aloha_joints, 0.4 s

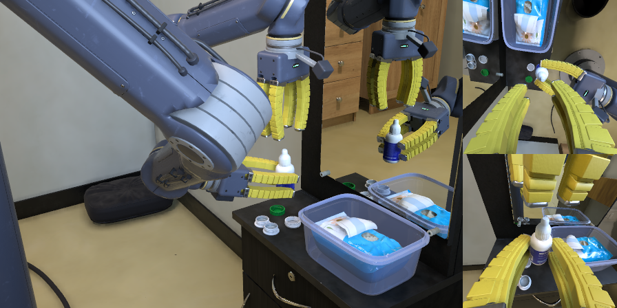R joints 47 16 -114 90 -1 -101 -31, 568 -30 126, 96 6 -29, 6 -100 0, 32. L joints 44 4 -52 85 92 -139 -133, 567 -18 225, 0 0 -100, -88 -47 0, 42. Camera 199 -868 568, 27 88 -39, 95 -31 -3
[0.764, 0.075, -0.914, 1.485, 1.597, -2.433, -2.323, 0.38, 0.821, 0.287, -1.989, 1.568, -0.017, -1.762, -0.538, 0.29]

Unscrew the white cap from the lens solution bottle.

[0.759, 0.061, -0.929, 1.491, 1.584, -2.424, -2.470, 0.38, 0.821, 0.287, -1.988, 1.569, -0.016, -1.763, -0.539, 0.01]
